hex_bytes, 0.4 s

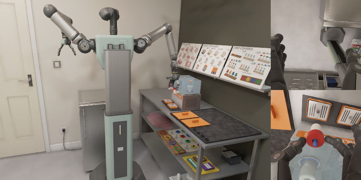R 414 499 1874, 11 99 0, -41 5 91, 38, tips 0 -30 145, 23 78 145, 0 26 147, -23 78 145. L -656 164 1839, 0 100 0, 96 0 27, 126, tips 0 76 145, 23 -74 147, 0 -74 147, -23 -74 147. Base. Camera 728, 0 27 96, 100 -1 0

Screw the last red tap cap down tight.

8547E88017D584A4786E58007498018008D07768008BD8028008EF76A800800800800800800000800800800800800800800800800800800800800800800
